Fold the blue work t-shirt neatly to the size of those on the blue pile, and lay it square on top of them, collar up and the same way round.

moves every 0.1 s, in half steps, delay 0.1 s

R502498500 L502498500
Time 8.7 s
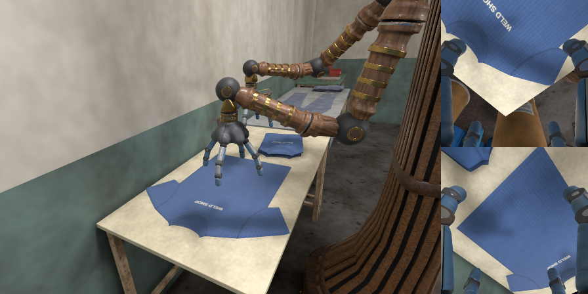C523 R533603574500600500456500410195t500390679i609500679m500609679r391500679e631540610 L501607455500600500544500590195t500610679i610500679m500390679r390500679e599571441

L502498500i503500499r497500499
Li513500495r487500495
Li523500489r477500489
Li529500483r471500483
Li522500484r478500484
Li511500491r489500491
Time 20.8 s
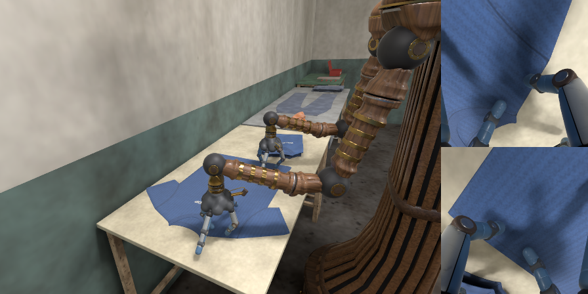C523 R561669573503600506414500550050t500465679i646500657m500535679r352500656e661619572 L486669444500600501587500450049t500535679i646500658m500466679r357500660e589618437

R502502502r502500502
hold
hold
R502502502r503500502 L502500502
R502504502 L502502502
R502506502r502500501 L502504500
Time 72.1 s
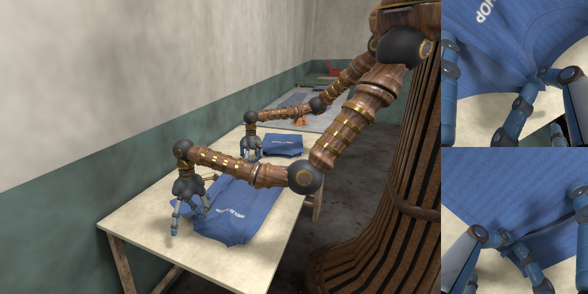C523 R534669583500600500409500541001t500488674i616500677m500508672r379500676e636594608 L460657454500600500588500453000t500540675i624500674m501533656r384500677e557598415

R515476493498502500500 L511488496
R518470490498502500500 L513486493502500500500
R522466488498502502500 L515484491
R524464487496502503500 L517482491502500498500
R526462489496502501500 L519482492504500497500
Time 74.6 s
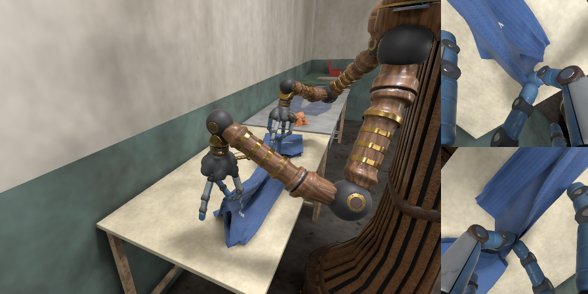C523 R569624564483598496413487547001t500488674i616500677m500508672r380500676e659581631 L490624437493599515588513453000t500540675i624500674m501533656r384500677e579603389

R519486492 L518478490e503486473
R513490495500500500500 L513484493502500500500e500486478
R508494498 L510490498e499488482
R506496499 Le496492489
hold
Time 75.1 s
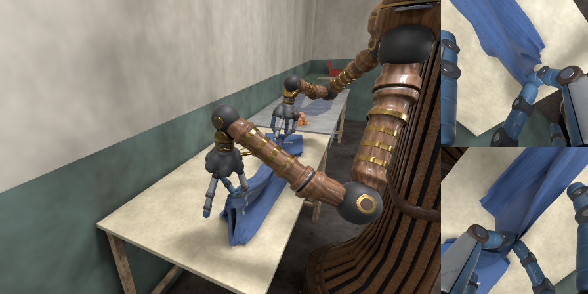C523 R572622563482598496413486548001t500488674i616500677m500508672r380500676e660580632 L493620435493598517588514454000t500540675i624500674m501533656r384500677e581601384

L502498500
hold
hold
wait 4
R504498501 L504494499e497494493
R508496500 L508488498e497486482
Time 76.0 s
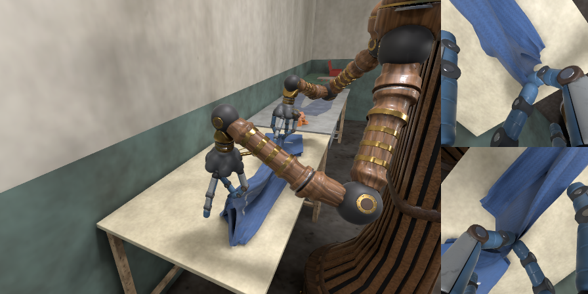C523 R572622563483598496413487548001t500488674i616500677m500508672r380500676e660580632 L493620435494598517588514454000t500540675i624500674m501533656r384500677e580600383

R512490498498500500500 L511478494498500502500e496478470
R513486495 L515470493e494470460
R517486495498500500500e502490510 L518462490500500502500e493466454
R519484494e501480516 L520458490500500502500e495462452
R519482492496500501500e500476518 L520458490500500502500e493458453
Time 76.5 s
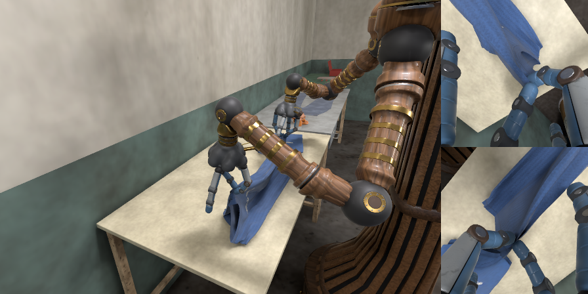C523 R575619562482598495413487548001t500488674i616500677m500508672r380500676e661577634 L496613433492598516588515454000t500540675i624500674m501533656r384500677e580592372

R519482492e501476516 L520458490498500502500e493454453
R519484494496498499500e502486510 L521458492e493452454
R519484494e505494505 L520456490500500502500e493450454
R519482494498500498500 L520456490e495448454
R519482494498500498500 L520458490500502500500e495444454
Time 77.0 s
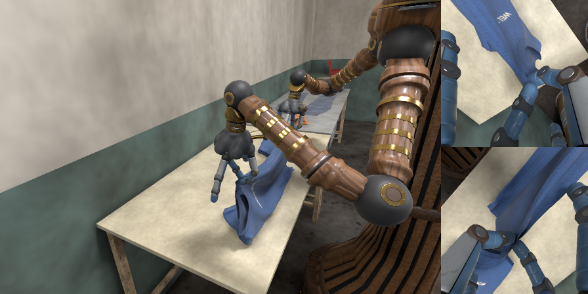C523 R579615559482598492413488547001t500488674i616500677m500508672r380500676e662574637 L501602431489598515587517454000t500540675i624500674m501533656r384500677e579579359

R517486495496500501500e503488507 L518462490500500502500e496444458
R515488495e501478514 L517466493500500502500e497446462
R511490496e495474515 L511476496e497454472
R508494498e494474513 L507484497e497466482
Re498484509 Le496482491
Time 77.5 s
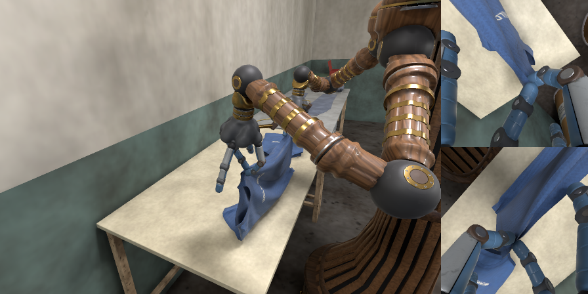C523 R583611558482598490413489548001t500488674i616500677m500508672r380500676e662569640 L505594428488598514587518454000t500540675i624500674m501533656r384500677e580566349

hold
hold
hold
hold
hold
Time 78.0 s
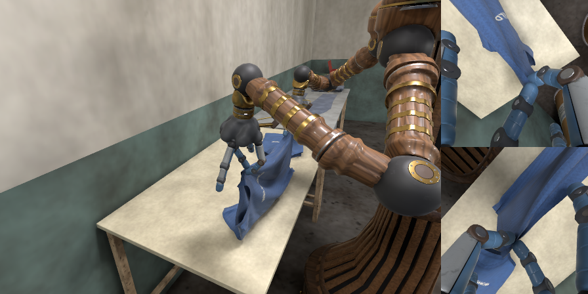C523 R583611558483598490413489548001t500488674i616500677m500508672r380500676e662568640 L505594428488598515587518454000t500540675i624500674m501533656r384500677e580566349

hold
hold
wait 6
R500500502 L500500502e492490500
R499502504500500498500 L498504502e491478494
R495504505 L493510505498500498500e484476493
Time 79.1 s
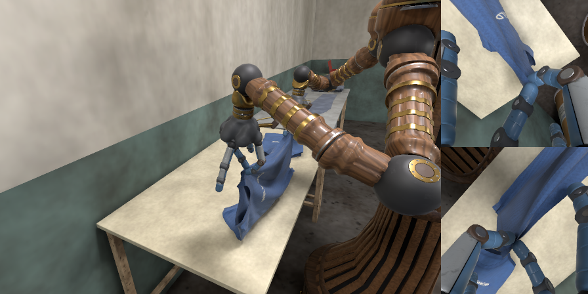C523 R582612558483598490413490548001t500488674i616500677m500508672r380500676e662568640 L504594429488598515587517454000t500540675i624500674m501533656r384500677e579564348

R489506506500500498500 L487516507497500496500e478480500
R483512509499500496500 L482524510499500496500e477490507
R480516512499500496500 L478530512499500496500
R476518515499500496500 L472536516499500494500
R472520516499500496500 L471538516499500494500
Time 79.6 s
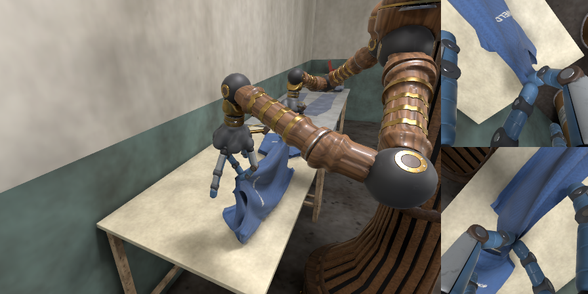C523 R577616561487599489412494548001t500488674i616500677m500508672r380500676e659568640 L498602431493599513588512454000t500540675i624500674m501533656r384500677e573562350

R472522516497500496500 L471538516499502494500
R473524518497498494500 L471538516497502494500
R471528518499498494500 L469540518497500496500
R471530518499500494500 L469540518497500496500
R471532518499500494500e476498494 L469540518497500494500e465500529
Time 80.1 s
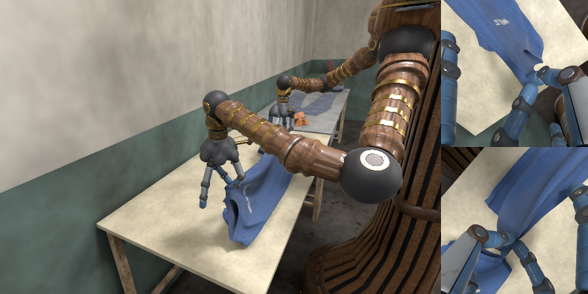C523 R568623565493599487412500547001t500488674i616500677m500508672r380500676e654569638 L489614436499599511588506453000t500540675i624500674m501533656r384500677e564564358

R469534518499500494500e474496493 L469540518497500494500e463498530
R469534520498500492500 L469540518497500496500e464502534
R469534518497500493500 L469540518497500496500e464506536
R469536518497500494500 L469540518497500494500e465504537
R469536518499500494500 L469540518499500494500e463504540
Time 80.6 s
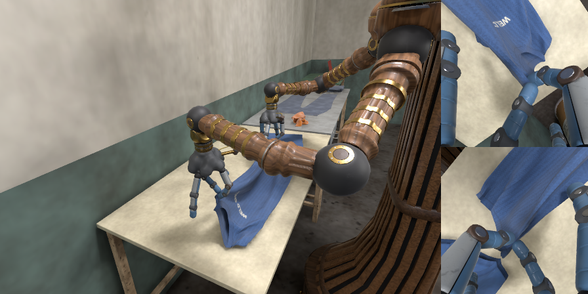C523 R559634570501599485412508547001t500488675i616500677m500508672r380500676e647569636 L479627441506599508588499453000t500540675i624500674m501533656r384500677e554565367

R469534518499500494500t500517489 L469540518497500496500e465502539
R469534518499500494500 L469542518497500496500e465502541
R469534520499500494500 L469540520497500496500
R471534518498500492500 L471540520497500496500
R471534518498500492500 L471540518497500496500
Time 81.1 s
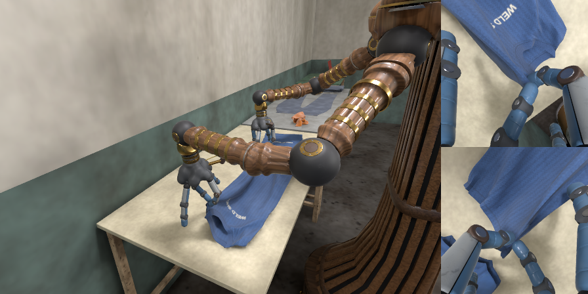C523 R550644575509598483413516546001t500488675i616500677m500508672r380500676e638570632 L470639446512599506588492452000t500540675i624500674m501533656r384500677e545565378

R469534518499500494500 L471540518495500497500
R471532516499498494500 L473536518495500497500
R474528515499498494500 L474532515498500498500
R480524514499500496500 L480526512498500498500
R485518509500500498500 L485520509
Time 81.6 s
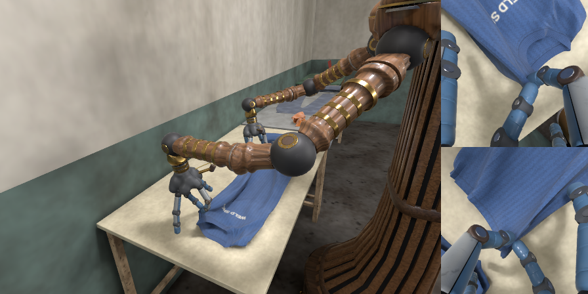C523 R542653579516597481414523545001t500488675i616500677m500508672r380500676e629571627 L462650450517599503587487453000t500540675i624500674m501533656r384500677e538566391

R491510506500500498500 L491510508498500500500
R497504505 L496504503
R499502504 L500500502
Rm500478484
hold
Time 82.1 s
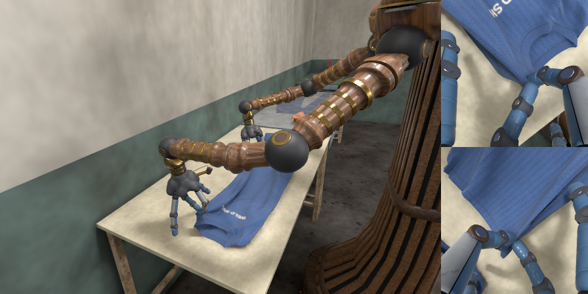C523 R540655580517597481414524545001t500488675i616500677m500508672r380500676e627571625 L461652451517599503587486453000t500540675i624500674m501533656r384500677e536566394

hold
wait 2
R500502502 L500502502
R496506503500500498500 L497508505
R489512506499498496500e471492487 L489516508498502498500
R484516511499498494500e464490483 L484522511495502497500e471488548
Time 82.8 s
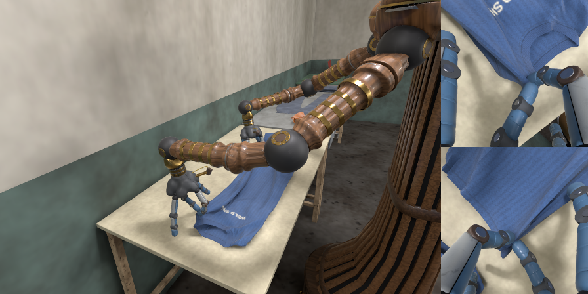C523 R539656581518596481414525545001t500488675i616500677m500508672r380500676e624570624 L460653452517598502587486453000t500540675i624500674m501533656r384500677e535566397

R480520512499498494500e463494477 L480524514496500499500
R482522512499498496500 L480524514496500499500
R484520511499498496500 L484524513496500499500
R484518511499498496500 L484524513494500501500
R482518510499498496500 L482524514494500501500
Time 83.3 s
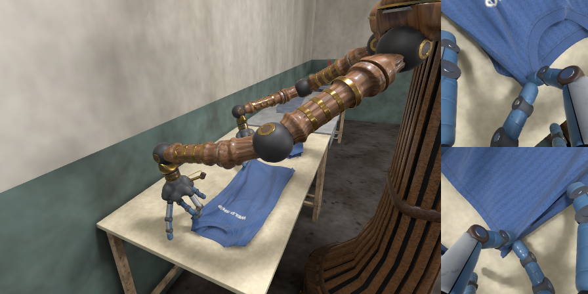C523 R533662584524595480415531542001t500487675i616500677m500508672r380500676e615569618 L454661455520598498586481453000t500540675i624500674m501533656r384500677e529564410

R482520510499498496500m500478484 L484522513496500499500
R487514509499498496500 L488516511
R495508505t500518488 L493510505496502501500
hold
hold
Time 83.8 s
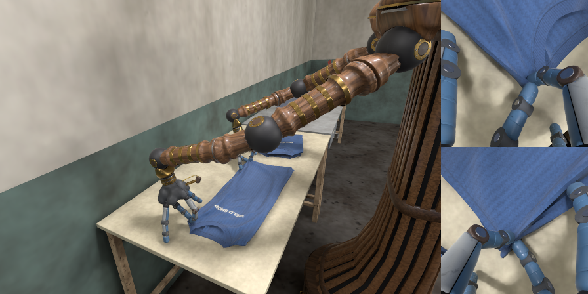C523 R529666586528594479415534541001t500487675i616500677m500508672r380500676e610569613 L450667457521598495586479453000t500540675i624500674m501533656r384500677e526563422

hold
hold
hold
hold
Rt500513491i505500497m500484488r495500497
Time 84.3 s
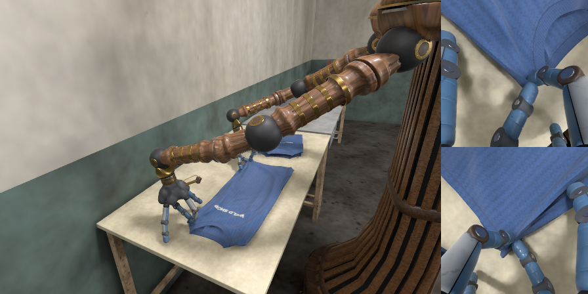C523 R529666586528594480415534541001t500487675i616500677m500508672r380500676e610569613 L450667457521598494586479453000t500540675i624500674m501533656r384500677e526563421

Rt500502498i517500491m500499499r487500492 L504496501
Rt500491503i521500487m500513506r477500484
Rt500489504i519500487m500517507r481500486
Rt500489504i515500489m500516506
Rt500496501i510500492m500507502r495500495
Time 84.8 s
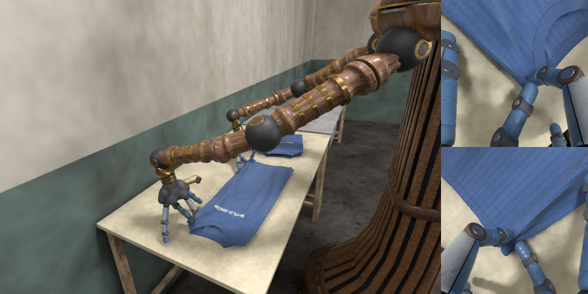C523 R529666586528594480415534541023t500478679i638500664m500520678r358500661e610569613 L450667457521598494586479453000t500540675i624500674m501533656r384500677e526563421

hold
Rm500499500
hold
R502498502t500498500m500501500
R500496502m500502500 L502494502
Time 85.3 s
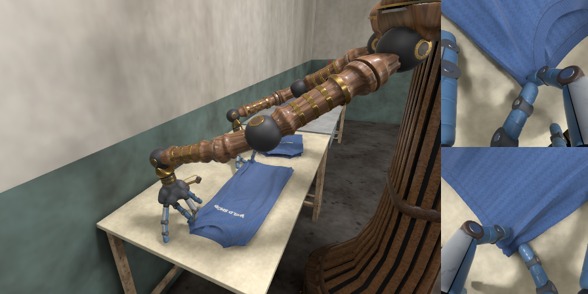C523 R529666586528594480415534541029t500475679i646500657m500524679r354500657e610569613 L450667457521598494586479453000t500540675i624500674m501533656r384500677e526563421

R498490502t500499500 L500488502
R493482505t500497500m500504500 L498480502
R489474508t500499500m500502500 L499474504
R491470508t500496500m500505500 L499468504
R493468507t500499500m500502500 L498466502
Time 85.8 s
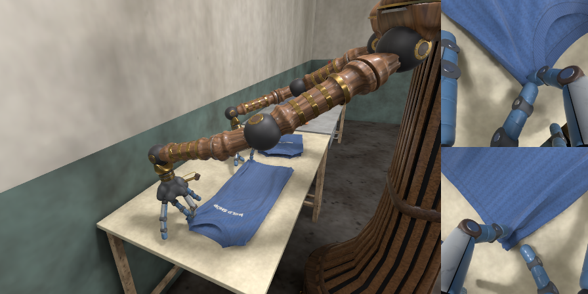C523 R527661587528594479415534541036t500472679i646500657m500528679r354500657e608566613 L448662458521598494586479453000t500540675i624500674m501533656r384500677e526561421

R497468505503500504500t500495500m500505500e493480507 L502466502501498504500
R502468500505500507500t500498500m500501500 L507466503501498506500
R505466495508502511500t500494500m500506500 L511464502502500508500
R505466493511502512500t500499500m500502500 L511464504502502510500e505492464
R506466491511502512500t500494500m500506500 L515464505502500510500
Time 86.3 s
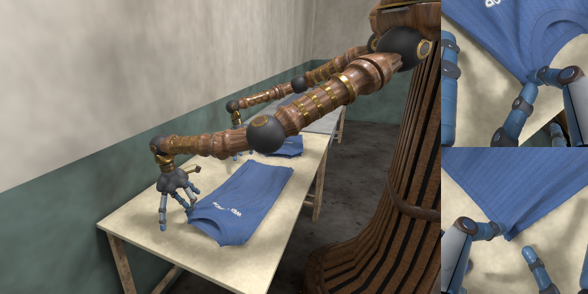C523 R526652587520597486413525544048t500466679i646500657m500534679r354500657e612563620 L449653459514599495587485453000t500540675i624500674m501533656r384500677e527560409

R508466486511502512500t500499500m500502500 L516462509504500509500
R507466484509502513500t500494500m500506500 L518464511504500509500
R509468484509502513500t500499500m500502500 L520464508502500510500
R509474486508502511500t500495500m500505500 L518472507501500506500
R508482490505500505500e501490506 L513482506501500504500
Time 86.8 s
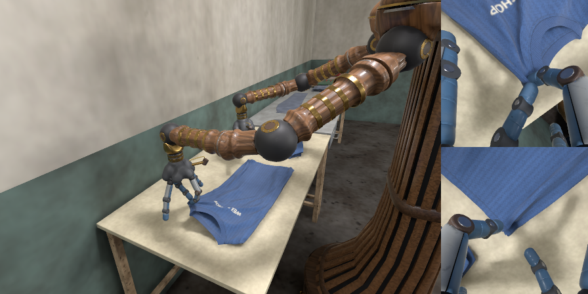C523 R527644583508600495412510547058t500461679i646500657m500539679r354500657e618562625 L453644461505600497588494453000t500540675i624500674m501533656r384500677e531561398

R506492497 L509490502
R502498500500500500500
hold
hold
hold
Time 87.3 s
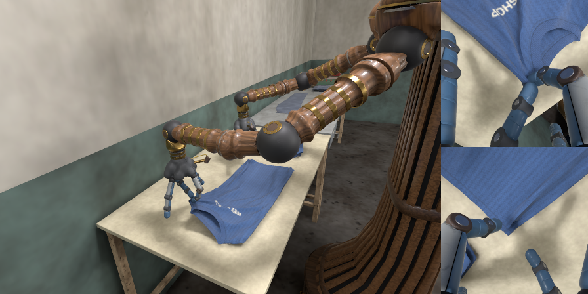C523 R527643583508600496412509547064t500458679i646500657m500542679r354500657e618561626 L454643461504600497588495453000t500540675i624500674m501533656r384500677e532561397

L502500500500500498500
L500506498
L497514496499500496500
L495522493501500494500
L495526493501500494500
L495528495499500494500
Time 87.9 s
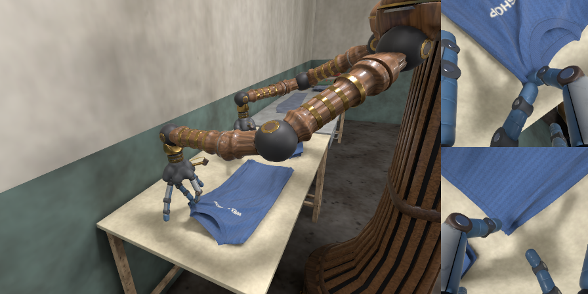C523 R527643583508600496412509547064t500458679i646500657m500542679r354500657e618561626 L452647460509600498588491453000t500540675i624500674m501533656r384500677e531561402

L495528495499500494500
R504498501 L495528495499500494500
L493528495497500494500e483494548
L493528497497500496500e481492549
L491528498499500496500e486498552
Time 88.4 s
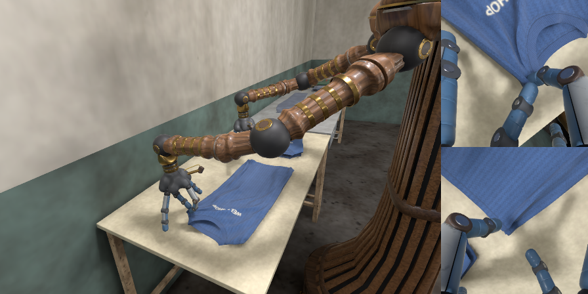C523 R527643583508600496412509547064t500458679i646500657m500542679r354500657e618561626 L450656458515599496587485453000t500540675i624500674m501533656r384500677e527561411

L493528497499500496500
L492528500497500496500
L492528500497500496500
L496520501
L500510500498500500500
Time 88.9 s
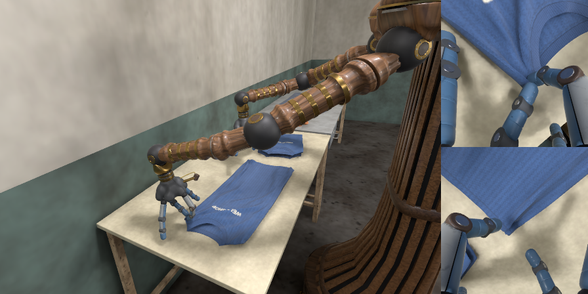C523 R527643583508600496412509547064t500458679i646500657m500542679r354500657e618561626 L447665458520598495586480453000t500540675i624500674m501533656r384500677e525562425

hold
hold
hold
hold
hold
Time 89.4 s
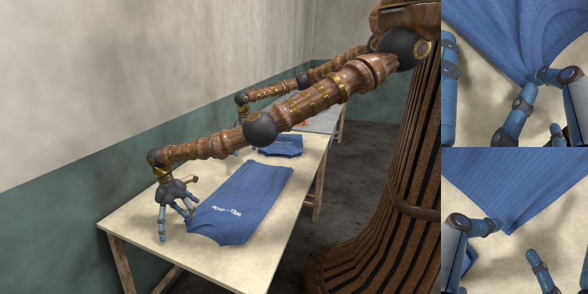C523 R527643583508600496412509547064t500458679i646500657m500542679r354500657e618561626 L446666458520598494586480453000t500540675i624500674m501533656r384500677e525562426

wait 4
L506496501t500497500i504500498m499492507r497500498
Lt500505501i509500494m499462522r486500492
Lt500516503i515500489m499428526r476500485
Lt500519503i511500492m500420517r479500487
Li510500492r486500490
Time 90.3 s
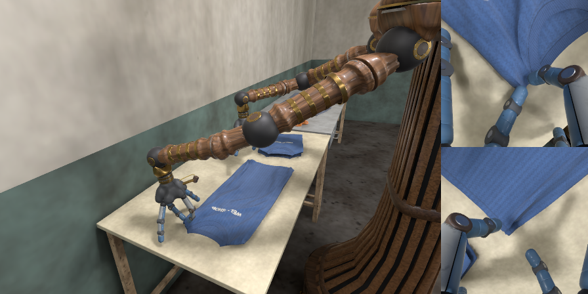C523 R527643583508600496412509547064t500458679i646500657m500542679r354500657e618561626 L447666458520598494586480453043t500550677i635500667m500488678r367500667e525562425

Lt500505501i509500492m500467499r491500493
Lt500502501m500484499r494500495
Lt500499499
Lt500501500
Lt500501500
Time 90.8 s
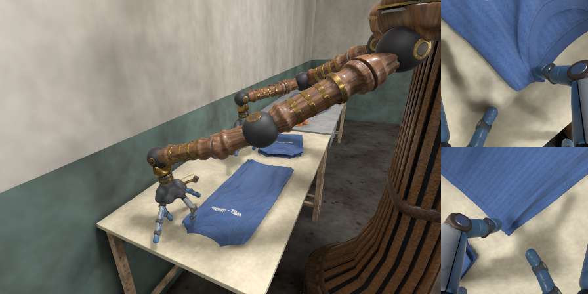C523 R527643583508600496412509547064t500458679i646500657m500542679r354500657e618561626 L447666458520598494586480453098t500558679i645500658m500441679r354500658e525562425

hold
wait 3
L504492501
L504486501500500502500
L506476501501500504500
L507468503501500506500
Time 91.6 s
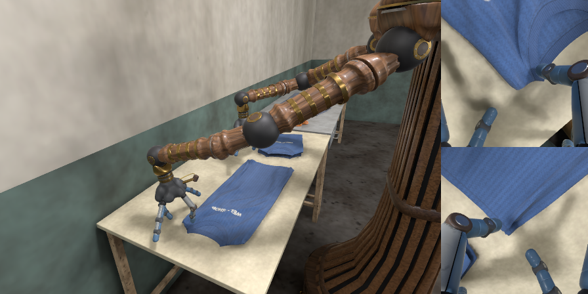C523 R527643583508600496412509547064t500458679i646500657m500542679r354500657e618561626 L447663458519598495586481453099t500560679i646500657m500441679r354500658e526562421

L505464503502500508500
L505462505502500508500
L505462505502500508500
L503462506503500506500e500486480
L503462506503500506500
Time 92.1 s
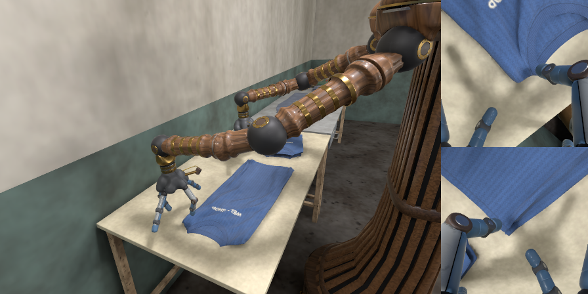C523 R527643583508600496412509547064t500458679i646500657m500542679r354500657e618561626 L447654459511599496588488453099t500560679i646500657m500441679r354500658e527560410

L503460506502500508500
L505464505502500508500
L505468503501500506500
L503476504501500504500
L503484504
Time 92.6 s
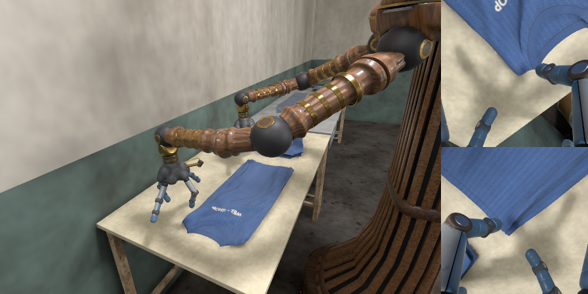C523 R527643582508600496412509547064t500458679i646500657m500542679r354500657e618561626 L447645460505600497588495453099t500560679i646500657m500441679r354500658e529559403

hold
L504496501
hold
hold
R506498497500498500500t500498500m500502500 L507498503500498502500t500494500m500506500
R508498490500496502500 L510498508500496502500t500489500m500511500
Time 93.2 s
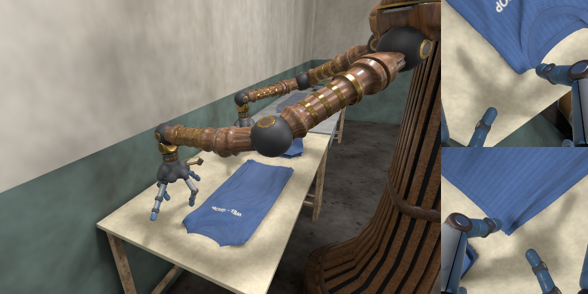C523 R527643582508600496412509547065t500458679i646500657m500542679r354500657e618561626 L447645461504600498588495454097t500558679i646500657m500442679r354500658e529559402

R515500481500492502500 L515498513500492500500t500488500m500512500
R519500474500488502500 L520496520500488500500t500499500m500502500
R523498463498482502500 L528496529500484502500t500492498i497500503m500511497r503500502e501506506
R528500454498478502500 L533498534500478502500t500497500i501500500m500503500r499500500
R534502443500474502500e493500493 L541500543500474502500t500496500m500504500r499500499
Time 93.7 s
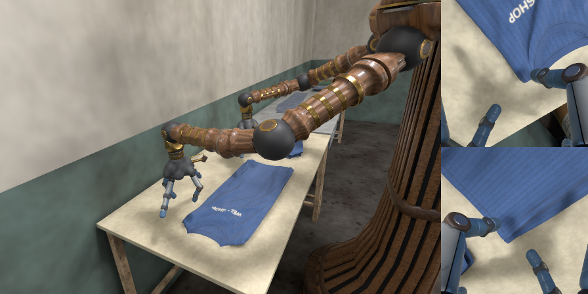C523 R532643573506600497406507534067t500456679i646500657m500544679r354500657e619562626 L453645467504600498594496466069t500545678i645500658m500456678r356500659e531561401

R536502434500470502500 L544502550500470502500t500495499i499500501m500507499r499500500
R536502432500468502500 L547502552500468502500t500486495i496500504m500521493r505500505
R534504432498468502500 L547504552500468500500t500498500i501500499m500502500r500500501
R532506433498468502500 L544504550500470500500t500505503m500493503r499500499e504520522
R530506433500468502500 L545504552500470502500t500508503e502518522
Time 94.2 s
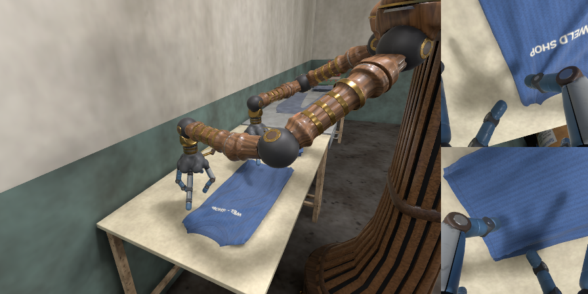C523 R541645554504600499400504504068t500456679i646500657m500544679r354500657e617563623 L465646481502600499600498496058t500540678i645500659m500462677r356500659e534569404

R528506433501468504500e474498481 L543504553500468502500r498500498
R524506434499468504500e473498479 L543506551500468502500r497500497
R520506437498468502500e473500475 L543506551500468502500m500499500
R518506437498468502500e472502473 L541506551500468502500
R517508440498468502500e472502471 L539506552500470502500
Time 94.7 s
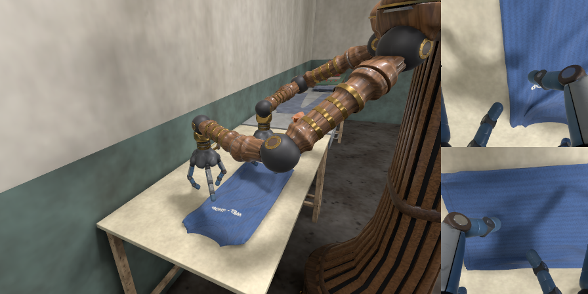C523 R547647536501600500404501472068t500456679i646500657m500544679r354500657e609563617 L476648495500600500596500528067t500544679i646500658m500457679r356500660e536575410

R514510438498470502500e470500469 L539506554500470502500
R510510435500474502500 L541508555500474500500
R507510433500476502500 L542510559500478500500
R504514428498478500500 L542512561500480502500
R502518426498480500500 L543514563500480502500e505516546
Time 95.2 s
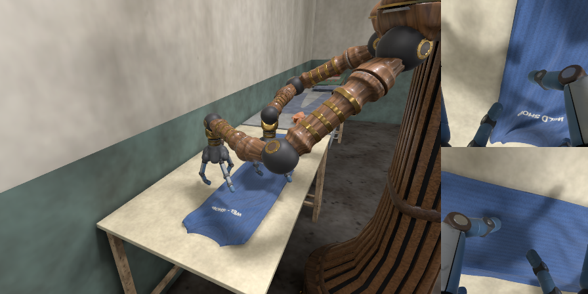C523 R548650517500600500414501449068t500456679i646500657m500544679r354500657e600564606 L487651511500600500586500551068t500544679i646500658m500457679r356500660e539582420

R500520429500480500500 L543518563500480500500e503512548
R499522433500480502500 L540518557500480500500e505514548
R501522441498478502500 L534520548500480500500e508516541
R501524453498478500500 L526522540502480502500e509514535
R501524471498484500500 L518522527502482502500
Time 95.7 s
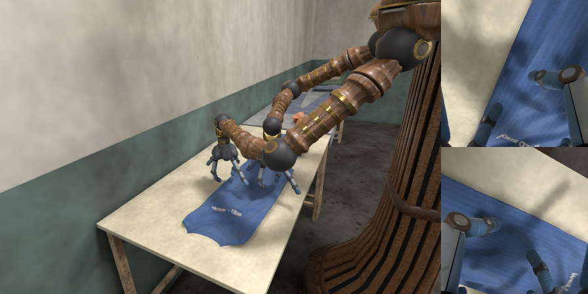C523 R547657499501600501426501432068t500456679i646500657m500544679r354500657e591566591 L496657526500600500574500567068t500544679i646500658m500457679r356500660e541586431

R502526487498488502500 L511524512500486500500
R502528498498492502500 L505526505
R504530501 L502528502
R504528501 L502528502
R502524500e501506494 L504524499500500502500
